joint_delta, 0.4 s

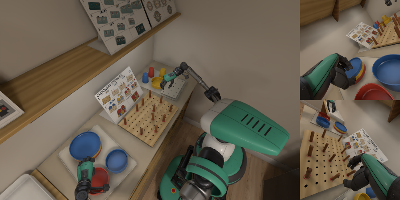R joints 55 58 -16 96 92 -87 -27, 522 -299 1084, 9 11 -99, 62 77 14, 40, tips 15 19 124, 23 74 125, 6 74 125, -10 40 66, -22 39 60. L joints 85 79 -76 70 -35 56 109, 572 453 1033, 35 -30 -89, -65 60 -46, 26, tips 16 -28 123, 21 -67 125, 4 -70 125, -12 -71 122, -27 -73 109. Torso joints 248. Base. Camera 190 495 1895, 34 -56 -75, -83 -55 4

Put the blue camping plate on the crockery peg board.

R500500500500500500500501t500500500i500500500m500501500r500500501l500500500 L477463491504490393526505t499504501i500497500m500500501r500500500l500500500 B500500500
